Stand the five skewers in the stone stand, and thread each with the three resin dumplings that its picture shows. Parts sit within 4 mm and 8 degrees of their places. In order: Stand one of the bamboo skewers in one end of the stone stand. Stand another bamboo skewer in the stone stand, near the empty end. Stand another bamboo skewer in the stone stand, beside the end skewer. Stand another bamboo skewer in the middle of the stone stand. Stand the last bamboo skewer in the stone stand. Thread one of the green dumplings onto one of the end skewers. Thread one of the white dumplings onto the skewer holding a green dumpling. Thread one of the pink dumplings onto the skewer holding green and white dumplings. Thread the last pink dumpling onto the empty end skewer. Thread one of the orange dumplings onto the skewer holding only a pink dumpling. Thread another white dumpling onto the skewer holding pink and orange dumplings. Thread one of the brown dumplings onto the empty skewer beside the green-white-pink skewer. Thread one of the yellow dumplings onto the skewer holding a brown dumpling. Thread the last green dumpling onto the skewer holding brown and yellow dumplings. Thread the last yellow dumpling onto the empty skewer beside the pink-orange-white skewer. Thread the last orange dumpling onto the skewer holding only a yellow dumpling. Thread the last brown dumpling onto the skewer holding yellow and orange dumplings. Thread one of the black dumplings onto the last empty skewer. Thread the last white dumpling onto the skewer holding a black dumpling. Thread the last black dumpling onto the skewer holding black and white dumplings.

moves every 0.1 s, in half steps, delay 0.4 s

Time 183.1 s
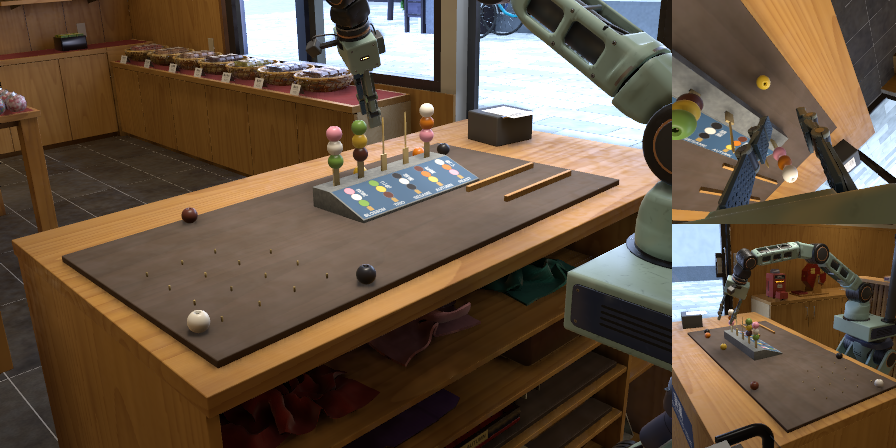C520 R514578616515591540479464591041e561509521

R494516500505552521500
R493518502505550521500
R493520502503552523500
R494518503503552523500
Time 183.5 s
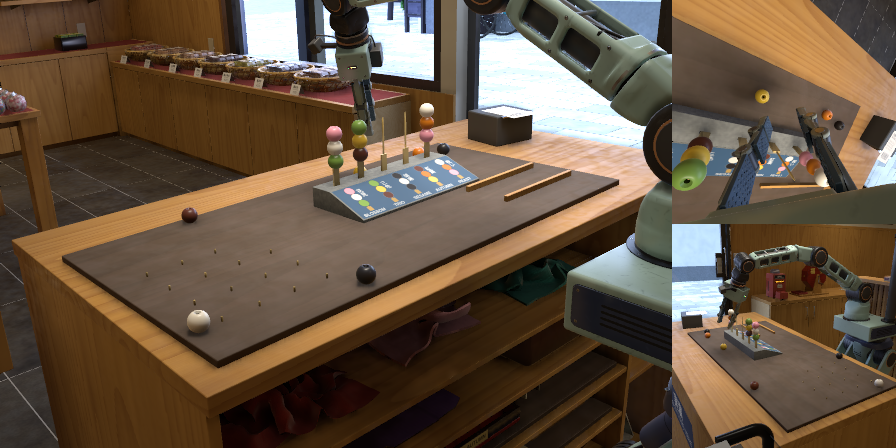C520 R513582617513592537521461589041e559511522

R493518502505552521500
R494518500503552520500
R493520502503554520500
R494520503503552520500
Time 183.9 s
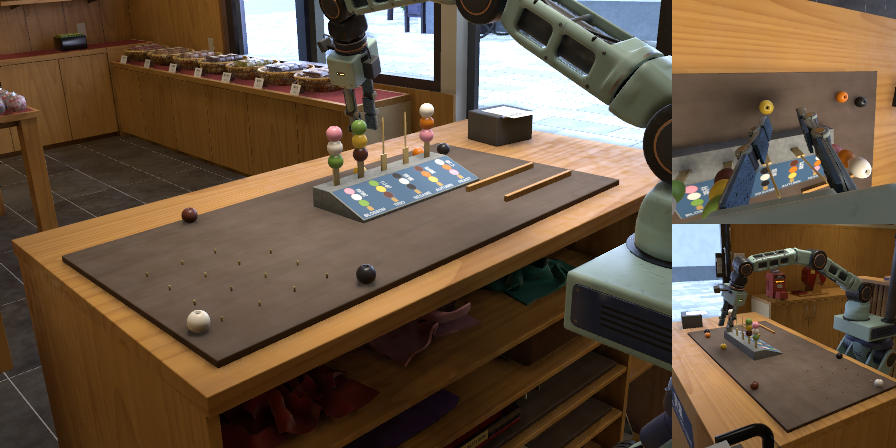C520 R512586617512593535560465572041e558515523

R494520503503552520500
R494520503503552520500
R493522502502552521500
R493522502502552518500
